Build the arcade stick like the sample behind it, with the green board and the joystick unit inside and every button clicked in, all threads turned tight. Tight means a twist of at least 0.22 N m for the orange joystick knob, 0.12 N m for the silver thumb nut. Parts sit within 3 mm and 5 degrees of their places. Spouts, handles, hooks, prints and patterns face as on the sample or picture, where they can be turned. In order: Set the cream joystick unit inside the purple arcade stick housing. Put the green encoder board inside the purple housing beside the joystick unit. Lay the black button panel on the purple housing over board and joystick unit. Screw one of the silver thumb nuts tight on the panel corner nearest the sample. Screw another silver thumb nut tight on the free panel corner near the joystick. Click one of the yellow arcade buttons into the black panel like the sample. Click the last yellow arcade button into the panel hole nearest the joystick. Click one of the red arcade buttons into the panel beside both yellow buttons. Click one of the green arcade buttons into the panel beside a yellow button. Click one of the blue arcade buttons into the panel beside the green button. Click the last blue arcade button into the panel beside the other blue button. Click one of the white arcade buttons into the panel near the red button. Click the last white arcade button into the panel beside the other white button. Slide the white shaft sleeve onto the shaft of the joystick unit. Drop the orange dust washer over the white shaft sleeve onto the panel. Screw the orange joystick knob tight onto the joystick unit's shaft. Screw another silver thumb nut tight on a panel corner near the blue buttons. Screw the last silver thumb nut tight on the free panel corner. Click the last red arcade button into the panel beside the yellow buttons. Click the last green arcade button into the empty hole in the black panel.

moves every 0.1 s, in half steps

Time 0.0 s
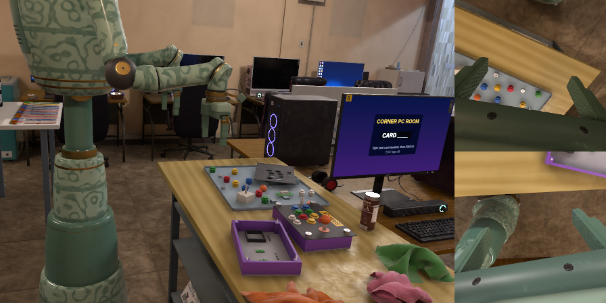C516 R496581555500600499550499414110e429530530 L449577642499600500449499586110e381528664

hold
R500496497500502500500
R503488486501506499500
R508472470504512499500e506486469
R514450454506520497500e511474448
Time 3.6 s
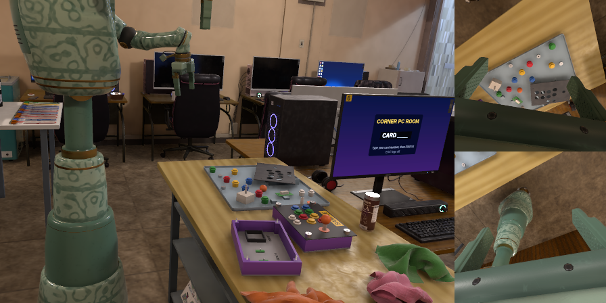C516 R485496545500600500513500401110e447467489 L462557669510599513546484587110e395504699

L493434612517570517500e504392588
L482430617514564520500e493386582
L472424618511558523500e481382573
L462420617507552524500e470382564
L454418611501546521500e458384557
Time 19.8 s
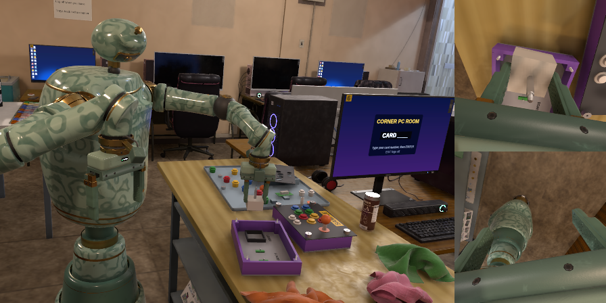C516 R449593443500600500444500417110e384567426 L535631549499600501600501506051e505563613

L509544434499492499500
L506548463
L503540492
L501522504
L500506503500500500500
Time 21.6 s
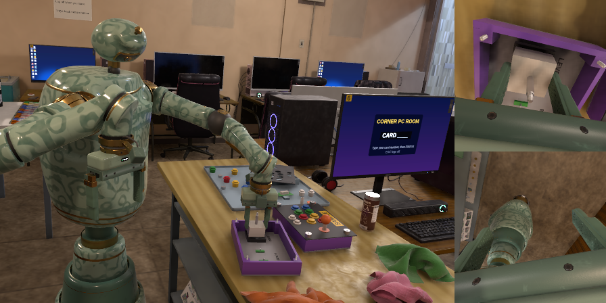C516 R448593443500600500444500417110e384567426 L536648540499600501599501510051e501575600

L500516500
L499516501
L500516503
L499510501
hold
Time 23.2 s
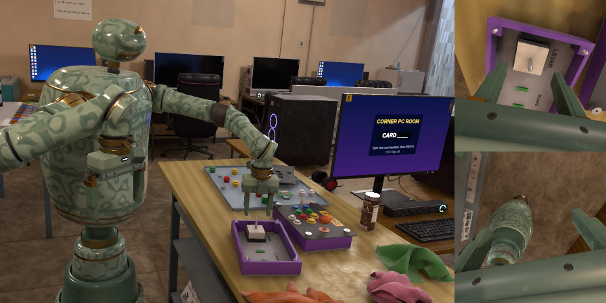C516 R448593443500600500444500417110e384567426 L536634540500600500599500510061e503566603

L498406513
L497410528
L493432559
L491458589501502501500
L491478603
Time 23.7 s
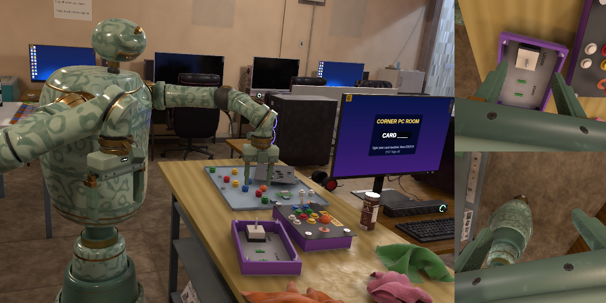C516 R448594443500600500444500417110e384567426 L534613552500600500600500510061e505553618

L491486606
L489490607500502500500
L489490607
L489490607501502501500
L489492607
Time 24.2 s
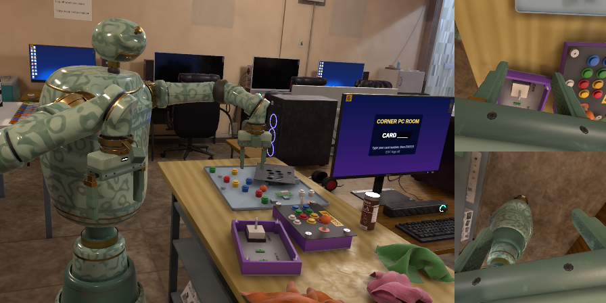C516 R448593443500600500444500417110e383567426 L532609581501600500600499508061e500551647

L489492607501502501500
L489492607
L489492607501502501500
L489490607
L489490607
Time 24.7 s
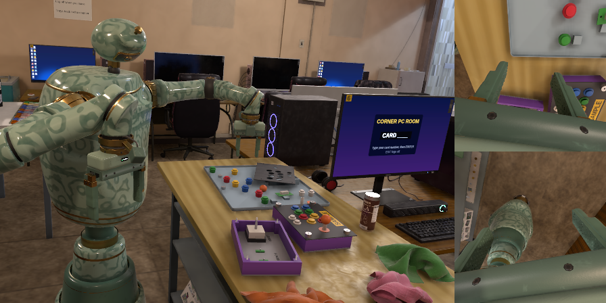C516 R448593443500600500444500417110e383567426 L528607611500600500600500506061e487552670

L489490607501502501500
L489492607
L491492606
L491490606
L489490604500502500500
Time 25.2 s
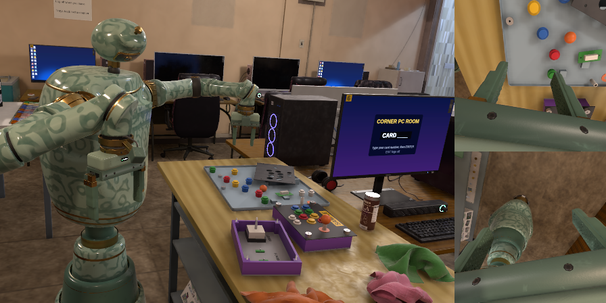C516 R448593443500600500444500417110e384567426 L525604640500600500600500506061e469554685

L488490600
L491492592
L494494569
L495496544
L498496521
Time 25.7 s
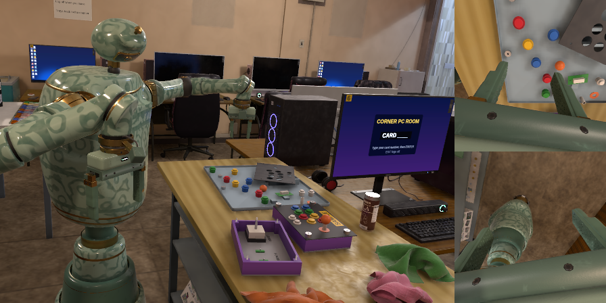C516 R448593443500600500444500417110e384567426 L523602662500600500600500504061e458555691

L498498507
hold
hold
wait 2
L500500497
hold
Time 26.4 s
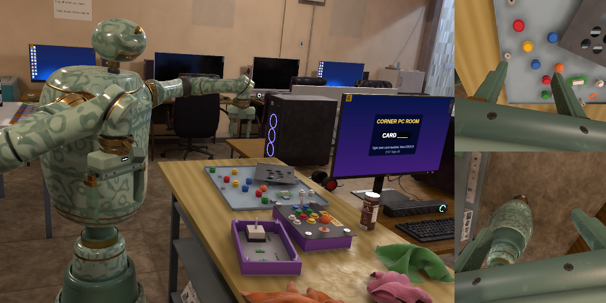C516 R448593443500600500445500417110e384567426 L523602662500600500600500505061e458555692

hold
hold
B501500499
B505501495
B511502489
B517503483
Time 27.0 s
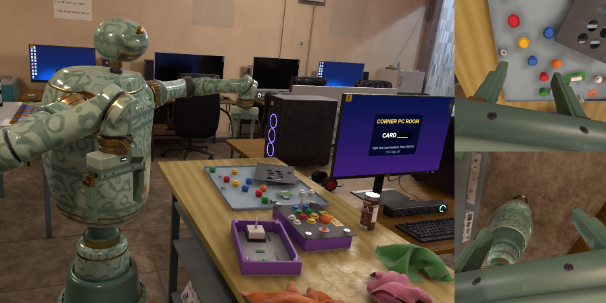C516 R448593443500600500443500418110e384567426 L526602660500600500600500503061e462555691

L504500499 B521504479
B525504476
B528504473
B529505471
B529505470
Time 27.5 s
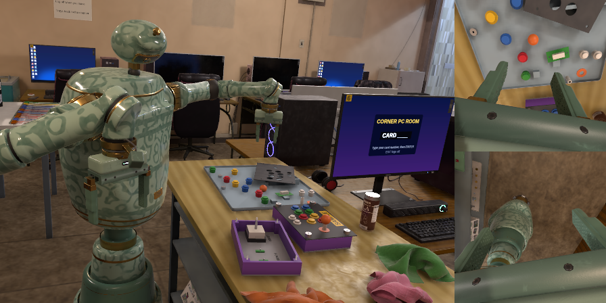C516 R452593437500600500435500424110e385567428 L553602645500600500600500492061e489555683

B529505471
B528505473
B524504476
B520503480
B516503485
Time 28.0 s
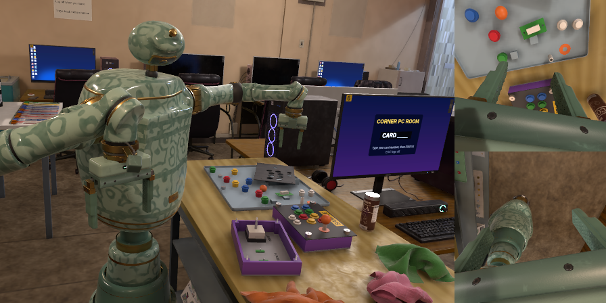C516 R453593433500600500428500430110e386567429 L572602631500600500599500483061e515555673

B510502490
L499500501500502500500 B504501495
hold
hold
hold
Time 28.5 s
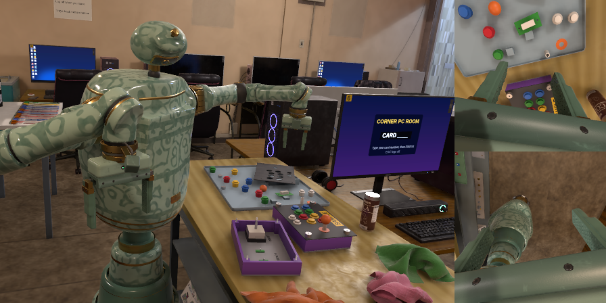C516 R453593432500600500427500432110e386567430 L576602628500600500598500481061e519555671

hold
hold
hold
L497512503500508500463
L498526507500516500500
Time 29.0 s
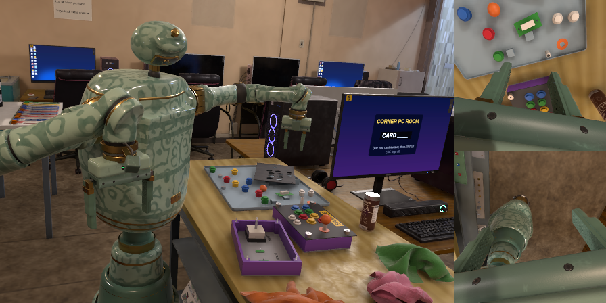C516 R453593432500600500427500432110e386567430 L576604628500600500597500477036e519556672

L498534510500520500500
L496540510500526500500
L496540510500528500500
L497538508500528500500
L497536508500528500500
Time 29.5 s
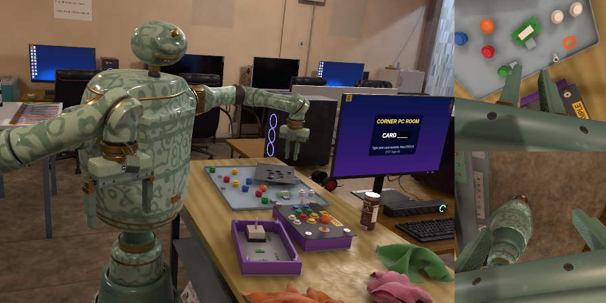C516 R453593432500600500427500432110e386567430 L575615631499600501588501453024e517557673

L497536508500528500500
L497534508499528499500
L497534508499528499500
L497534508500528500500
L498536510500528500500
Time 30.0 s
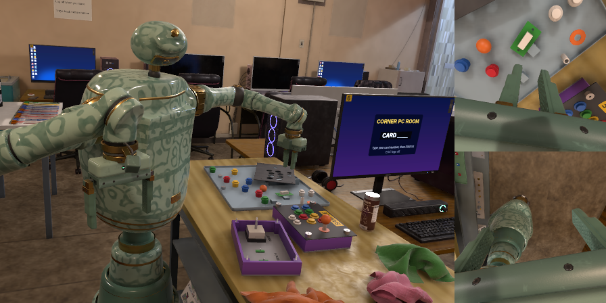C516 R453593432500600500427500432110e386567430 L574625633499600501572501431024e516559674

L498536510500528500500
L497536511500528500500
L496536510500528500500
L496538510500528500500
L497540508500528500500
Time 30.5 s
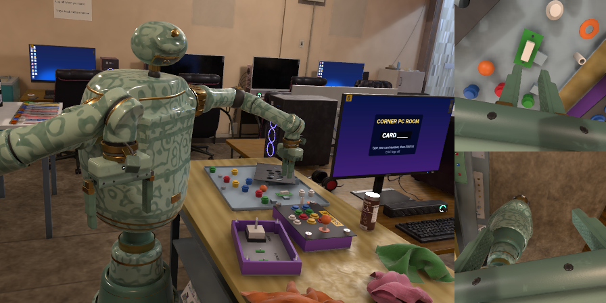C516 R453593432500600500427500432110e386567430 L574636636499600501550501414024e516561674

L497542508500524500500
L498536510499518499500
L498528507499510499500
L497516506
hold
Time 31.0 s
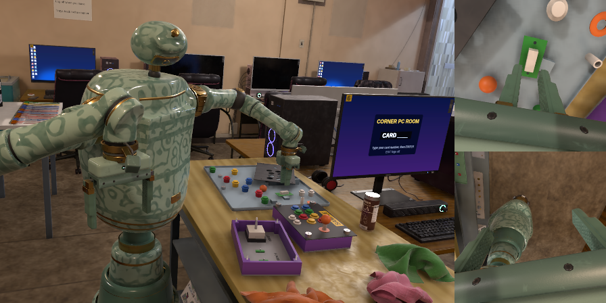C516 R453593432500600500427500432110e386567430 L573643638499600500540501408024e517562673

hold
hold
L503514500
L503528500501498499500
L503534500
L501534501
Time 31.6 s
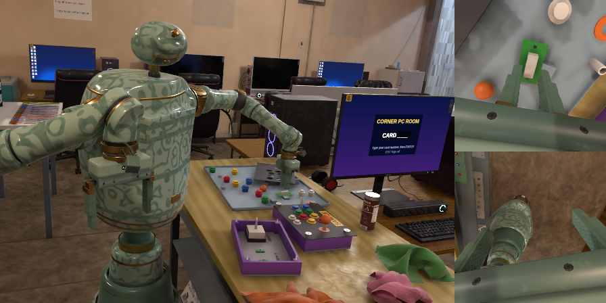C516 R453593432500600500427500432110e386567430 L574648638500600501541501409024e518563672

L500530500
L500522500
L499512501
hold
hold
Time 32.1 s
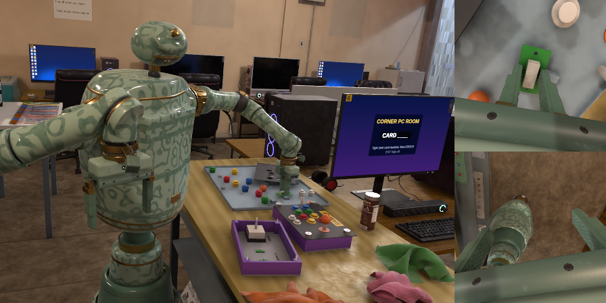C516 R453593432500600500427500432110e386567430 L574654638500600501541501409024e519565671

L500498500500500500476
hold
hold
L500500500
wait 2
L500476500
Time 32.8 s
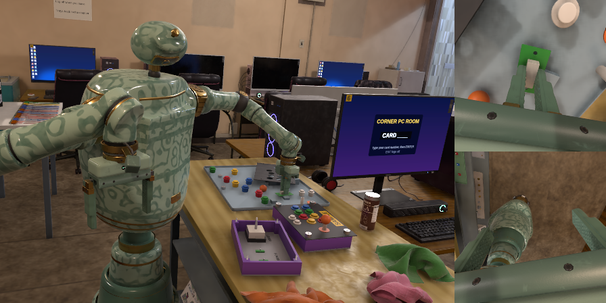C516 R453593432500600500427500432110e386567430 L574653638500600501541501409014e519565671

L499450499
L496426493
L493412481500502500500
L487416457500512500500
L480432430500524503500
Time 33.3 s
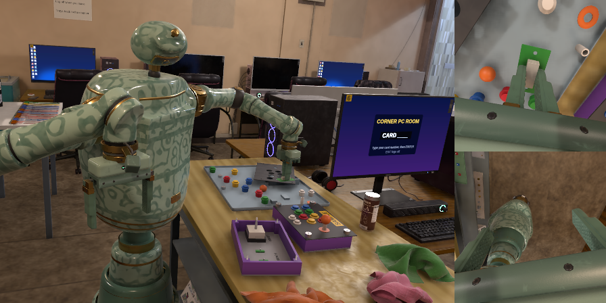C516 R453593432500600500427500432110e386567430 L572634633501600501537500407014e516561674

L475454413500534503500
L472472405500540500500e537496473
L471486400500542500500e543494467
L471494398500544500500e550504454
L471500398499548501500e551506452
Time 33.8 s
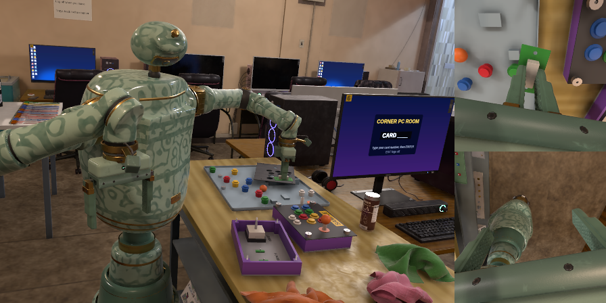C516 R453593432500600500427500432110e386567430 L566627609501600501505501400014e526561665

L470500399499550501500e551504446
L470498399500550500500
L471498400500550500500
L471500400499550501500
L470500399499550501500
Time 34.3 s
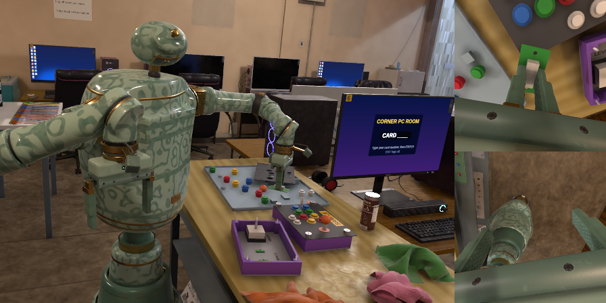C516 R453593432500600500427500432110e386567430 L557627578500600501453501412014e541562647

L471500398499550499500
L471500400499550499500
L471498400499550501500
L470498399499550501500
L470498399499548499500
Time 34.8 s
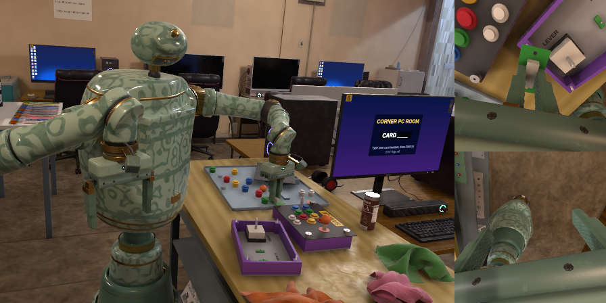C516 R453593432500600500427500432110e386567430 L550627550500600501417501444014e550565621

L471500400499546499500
L471502400499544501500
L471504400499540501500
L471512400499536499500
L474524406499530499500
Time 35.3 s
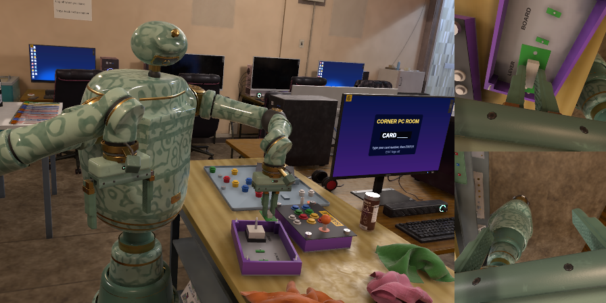C516 R453593432500600500427500432110e386567430 L542629521500600501402500482014e548569592

L480548433497518500500
L491566464
L497562486
L501544499
L501524501
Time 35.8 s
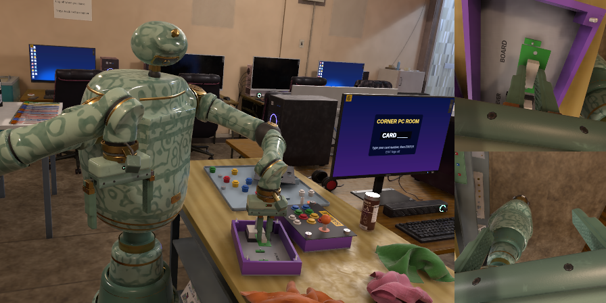C516 R453593432500600500427500432110e386567430 L539643511500600500400500490014e543580582

hold
hold
hold
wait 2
L500498503
hold
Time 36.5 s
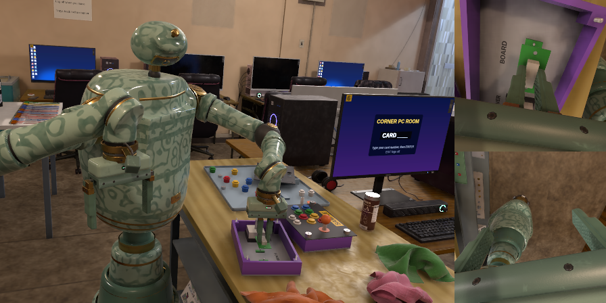C516 R453593432500600500427500432110e386567430 L539644511500600500401500490014e543580583

hold
hold
L501520499
L502540496
L499542496
L500534497
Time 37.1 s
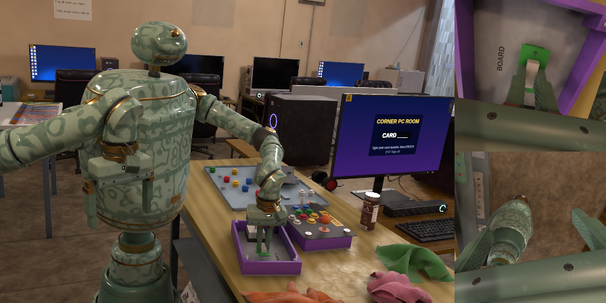C516 R453593432500600500427500432110e386567430 L539650511500600500401500490014e541584582

L500526500
L499520501
L499520501
L499520501500500500500
hold
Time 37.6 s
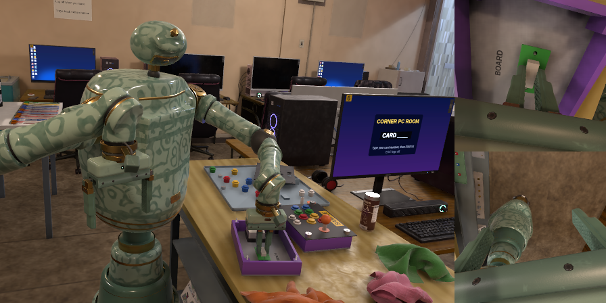C516 R453593432500600500427500432110e386567430 L539653510501600500401501490014e540586581

hold
L500506503
L500496503
L500492500
hold
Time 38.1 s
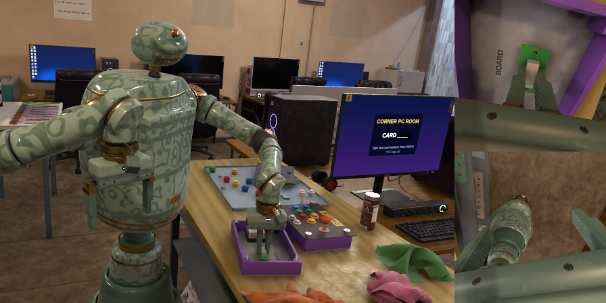C516 R453593432500600500427500432110e386567430 L539652510501600500401501490014e541585581

hold
hold
hold
L500504500
L500508500
L499510501
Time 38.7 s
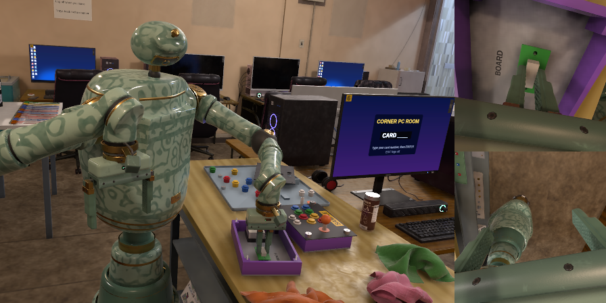C516 R453593432500600500427500432110e386567430 L539653510501600500401501490014e540586581

L499512501
L499514501
L500500500
hold
hold
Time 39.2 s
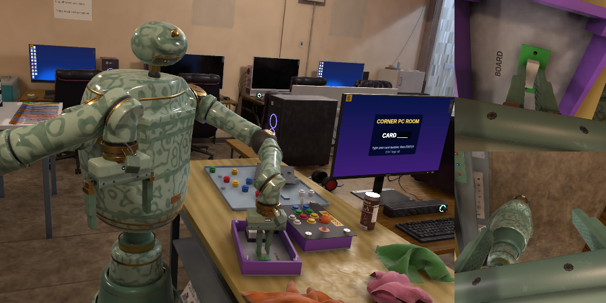C516 R453593432500600500427500432110e386567430 L539653510501600500401501490014e540586581

hold
hold
hold
L500496503
L500494503
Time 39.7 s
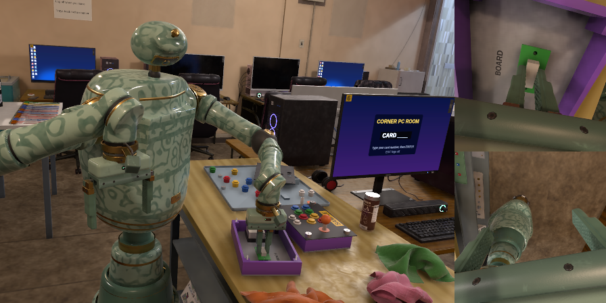C516 R453593432500600500427500432110e386567430 L539652510501600500401501490014e540586581

hold
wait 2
L499500499
L497506500
L499510501
L500510500
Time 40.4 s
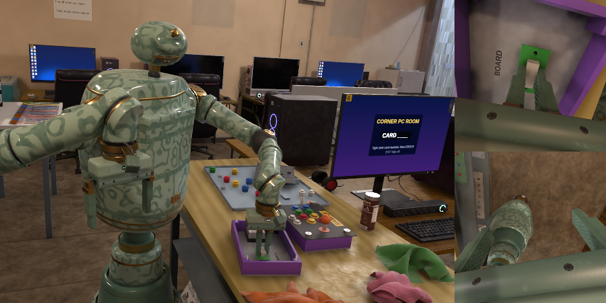C516 R453593432500600500427500432110e386567430 L539653510501600500401501490014e540586581

L501514501
L500500500
hold
hold
hold
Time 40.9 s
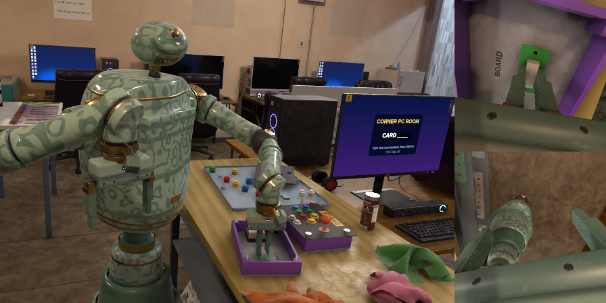C516 R453593432500600500427500432110e386567430 L539653510501600500401501490014e540586581

hold
hold
L501498504
L500498506
L498498504
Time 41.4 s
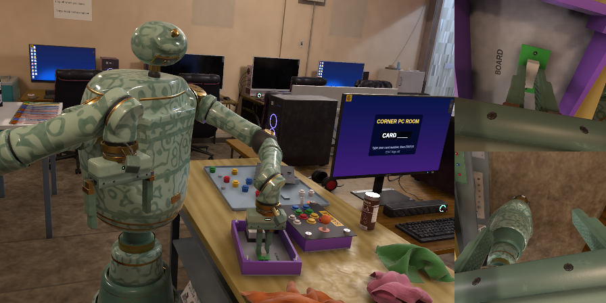C516 R453593432500600500427500432110e386567430 L539652511501600500401501490014e540586581

hold
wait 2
L500500503
L500502503500502503500
L500506503
L500510503
